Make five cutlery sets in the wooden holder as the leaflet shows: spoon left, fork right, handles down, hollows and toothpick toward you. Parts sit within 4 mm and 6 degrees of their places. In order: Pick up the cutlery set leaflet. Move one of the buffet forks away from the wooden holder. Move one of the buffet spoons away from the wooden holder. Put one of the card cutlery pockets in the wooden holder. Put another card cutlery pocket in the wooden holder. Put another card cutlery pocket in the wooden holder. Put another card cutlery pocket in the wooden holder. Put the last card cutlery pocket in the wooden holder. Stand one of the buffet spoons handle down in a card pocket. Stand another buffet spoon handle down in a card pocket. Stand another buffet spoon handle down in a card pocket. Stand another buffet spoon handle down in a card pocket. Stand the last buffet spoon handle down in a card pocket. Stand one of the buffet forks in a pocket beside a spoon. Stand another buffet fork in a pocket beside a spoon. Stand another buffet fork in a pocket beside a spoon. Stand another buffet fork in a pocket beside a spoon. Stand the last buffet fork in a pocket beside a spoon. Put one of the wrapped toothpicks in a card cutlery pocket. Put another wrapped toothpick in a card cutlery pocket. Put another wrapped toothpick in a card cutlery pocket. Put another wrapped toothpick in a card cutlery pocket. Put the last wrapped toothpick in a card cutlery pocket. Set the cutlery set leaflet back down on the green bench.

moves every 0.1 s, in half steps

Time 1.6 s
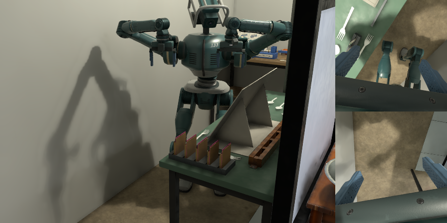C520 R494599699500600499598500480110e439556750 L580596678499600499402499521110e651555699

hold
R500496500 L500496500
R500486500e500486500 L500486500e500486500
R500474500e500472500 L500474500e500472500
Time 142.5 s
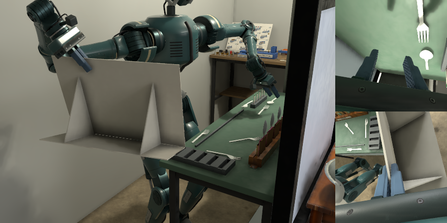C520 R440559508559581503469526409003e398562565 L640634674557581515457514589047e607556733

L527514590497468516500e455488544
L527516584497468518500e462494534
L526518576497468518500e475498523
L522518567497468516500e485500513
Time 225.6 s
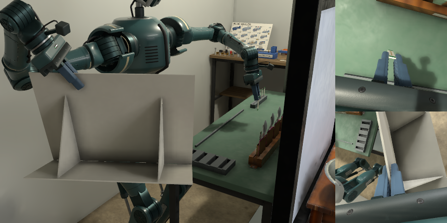C520 R445559461556581518493526404003e389561505 L606625630522596485445500417012e564557708

L476496398500502502500
L480494399
L480492397
L480494397e547508417
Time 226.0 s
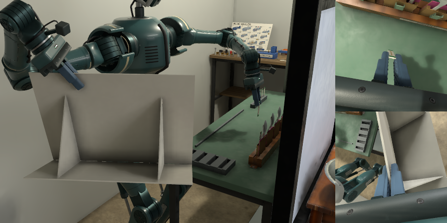C520 R445559461556581518493526404003e389561505 L601624608522597485444500417012e575562691

L480494399
L480492397500502500500
L482494397
L484494397
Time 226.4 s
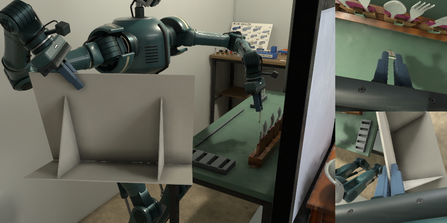C520 R445559461556581518493526404003e389561505 L597622585521597485443500418012e583563671

L486494395e516500401
L490494399
L493494405
L500496426
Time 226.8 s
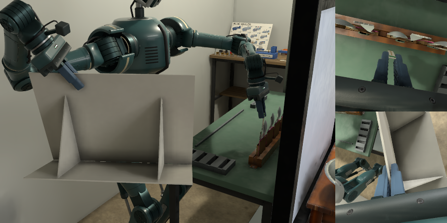C520 R445559461556581518493526404003e389561505 L595621564521597485443500418012e585564649

L507498448
L507498474
hold
hold
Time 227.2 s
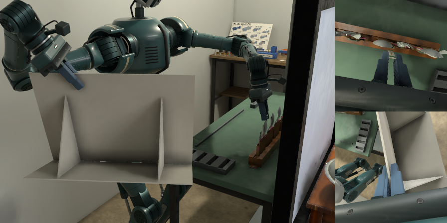C520 R445559461556581518493526404003e389561505 L596621559521597485443500418012e584564642

hold
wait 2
L500502502
hold
hold
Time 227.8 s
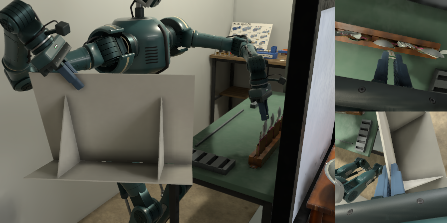C520 R445559461556581518493526404003e389561505 L596621559521597485443500418012e584564642

hold
L506504496
L510508493
L508510494
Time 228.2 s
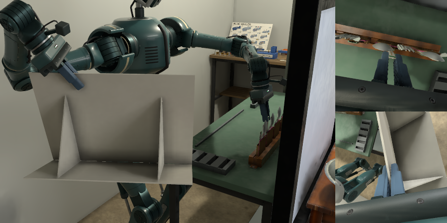C520 R445559461556581518493526404003e389561505 L597622558521597485443500418012e584565642

L506512496498502498500
L502514498
L500514502500500500500
L500516502
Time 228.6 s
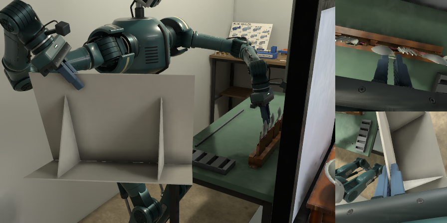C520 R445559461556581518493526404003e389561505 L598625558522596484443500418012e584566641

L498520500
L498520500
L500518500
hold
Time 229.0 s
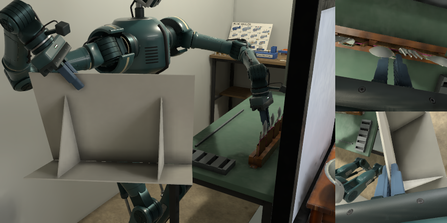C520 R445559461556581518493526404003e389561505 L598629558522596484443500418012e583568641

hold
hold
L500502502500500500507
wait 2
L500502500
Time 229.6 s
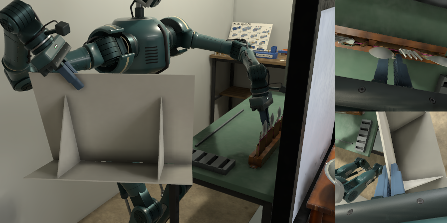C520 R445559461556581518493526404003e389561505 L598629558522596484443500418012e583569641

hold
hold
hold
hold
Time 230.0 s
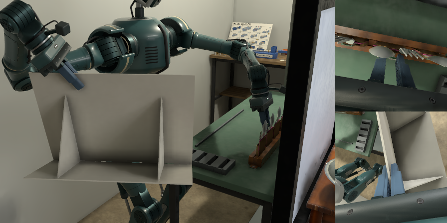C520 R445559461556581518493526404003e389561505 L598629558522596485443500418019e583569641

L492492506
L479478513
L478470535e508478537
L488474563
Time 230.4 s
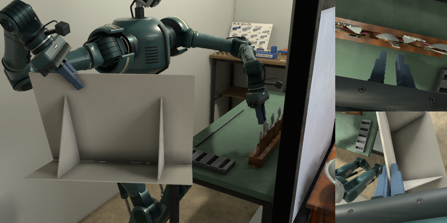C520 R445559461556581518493526404003e389561505 L594625564522596484443500418019e584566645

L501482588
L510490605
L516494609500500502512
L520498611
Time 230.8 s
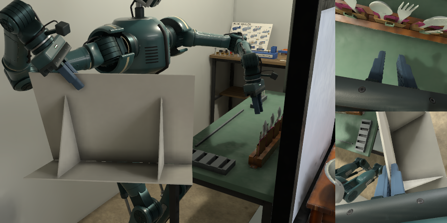C520 R445559461556581518493526404003e389561505 L597623586522596484443499418027e584564666

L522500609502500500500
L524500610e466482602
L524500612500498500500e458478600
L524502612500498500500
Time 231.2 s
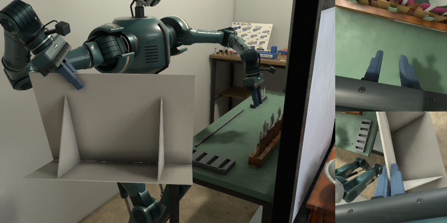C520 R445559461556581518493526404003e389561505 L602623610522596484443499418031e577561689

L526504610
L526504610
L526504610
L526504610500498500500
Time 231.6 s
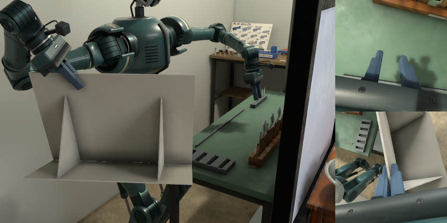C520 R445559461556581518493526404003e389561505 L607624634522596484444500417031e564557707

L526504608
L528504608
L528506610
L526508610
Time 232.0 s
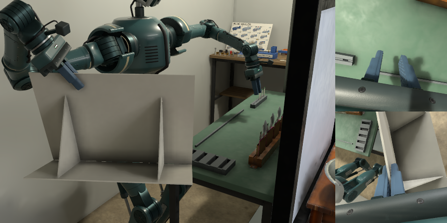C520 R445559461556581518493526404003e389561505 L613625657522596484444499417031e552553718

L526508610502498498500
L528510610e465494524
L528510608
L528510608
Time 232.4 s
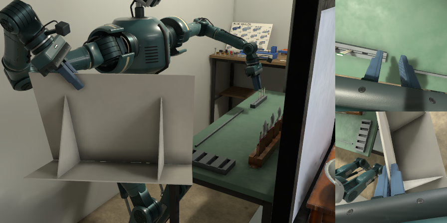C520 R445559461556581518493526404003e389561505 L619627681523596485445500417031e544551722

L526514608
L528516606500498500500
L523518587
L516520565
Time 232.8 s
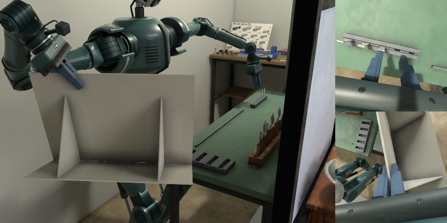C520 R445559461556581518493526404003e389561505 L625630702523596485445500416031e543551723

L510516539
L505508516
L502502504
hold
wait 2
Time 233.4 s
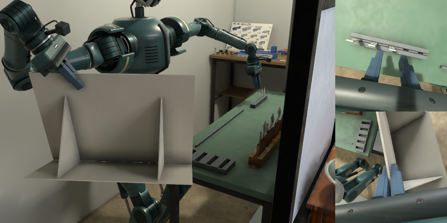C520 R445559461556581518493526404003e389561505 L626632705523596485445500416031e544551722

L506516494500500500491
L511532491
L508538492
L502532500
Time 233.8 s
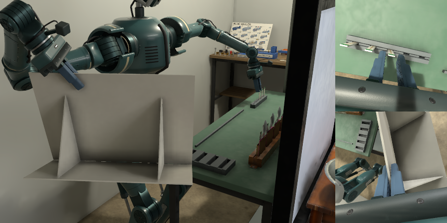C520 R445559461556581518493526404003e389561505 L627637704523596485445500416022e547553721

L500518500
L500506502
hold
L500500500500500500488
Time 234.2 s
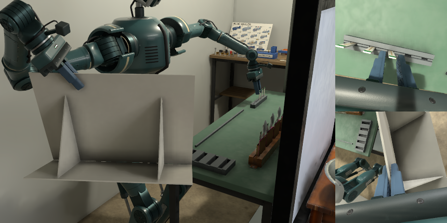C520 R445559461556581518493526404003e389561505 L627640704523596485445500416022e548553720

L500500500
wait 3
L500500500500500500497
hold
hold
L500476500
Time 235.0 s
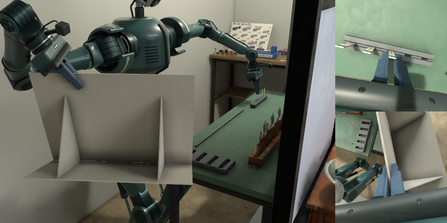C520 R445559461556581518493526404003e389561505 L627640704523596485445500416012e548553720

L498456496
L492454467
L486466433
L483478411
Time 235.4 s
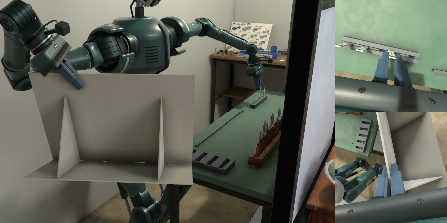C520 R445559461556581518493526404003e389561505 L625631697523596485445500416012e545551722

L480486403
L478488397
L478488397498502500500
L480490397
